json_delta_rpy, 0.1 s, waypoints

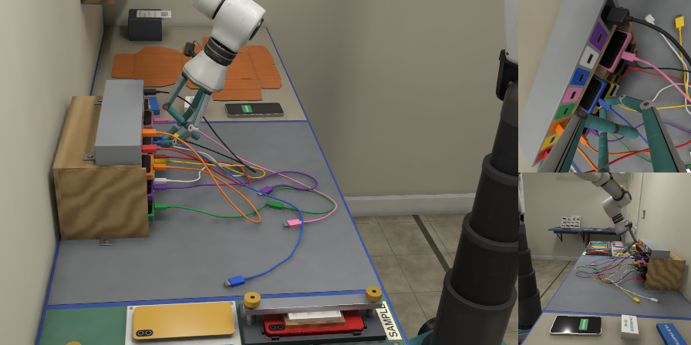R 638 -345 978, 47 -19 -87, -79 36 -50, 37, tips 0 53 154, 11 2 198, -10 2 198. Base. Camera 1068 762 1596, -44 -74 -50, -87 48 5

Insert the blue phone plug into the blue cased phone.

{"arm": {"position": {"x": 6.2, "y": -2.9, "z": 0.9}, "grip": 0.12, "thumb": {"thumb_x": 0.0, "thumb_y": 0.2, "thumb_z": -0.1}, "index": {"index_x": -14.2, "index_y": -0.7, "index_z": -4.2}, "middle": {"middle_x": 14.5, "middle_y": -1.5, "middle_z": -5.5}}, "base": {"forward": 0.5, "left": 0.1, "turn_left": 0.0}}
